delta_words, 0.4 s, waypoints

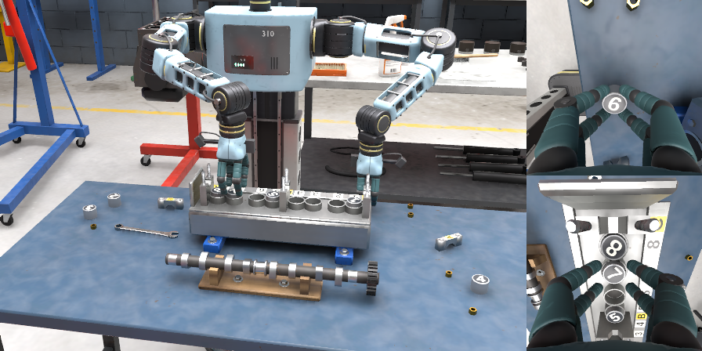R -76 584 1231, 0 100 0, 18 0 98, 32, tips 19 -24 131, 19 25 131, -19 25 131, -19 -25 131. L 271 681 1354, -1 100 1, -18 0 -98, 11, tips 19 14 130, 19 -13 130, -19 -13 130, -19 13 130. Base. Camera 1516, 0 41 91, 100 1 0

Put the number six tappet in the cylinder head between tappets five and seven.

R left 13 up 65 away 11 cw 1 close 1t500499500i500500499m500501499r500499499 L left 23 up 34 away 6 tipaway 0 close 11t500491496i500515493m500513494r500484493
